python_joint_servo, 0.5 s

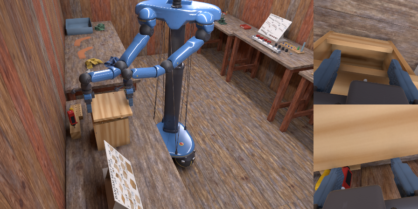R joints 26 52 53 -1 -102 -147, 648 -501 310, 4 -3 -100, 86 51 2, 80. L joints -48 54 47 -1 -102 168, 503 -252 299, 0 2 -100, 86 51 1, 80. Torso joints 780. Base. Camera 1827 201 1300, -79 -15 -60, -20 98 2
right.servo_j([0.460, 0.902, 0.928, -0.010, -1.784, -2.563])
right.gripper.move(0.080)
left.servo_j([-0.839, 0.936, 0.827, -0.013, -1.779, 2.938])
left.gripper.move(0.080)
torso.move(0.780)
base.move(0.000, 0.000, 0.000)

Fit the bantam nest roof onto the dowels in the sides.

right.servo_j([0.474, 0.922, 0.821, 0.002, -1.741, -2.589])
left.servo_j([-0.859, 0.985, 0.698, 0.000, -1.676, 2.978])
